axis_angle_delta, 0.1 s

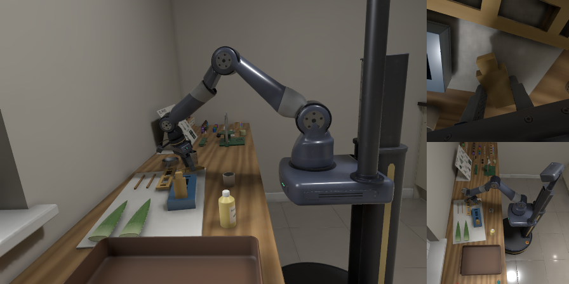R 545 -133 868, -27 -16 -95, 62 -78 -4, 39. Base. Camera 311 913 1233, 11 -97 -24, -99 -10 -8

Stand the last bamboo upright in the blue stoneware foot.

position: -0.3 0.7 1.4; rotation: 0.84 -0.30 0.44 7.9; gripper: 2.8
base: 0.0 0.0 0.0
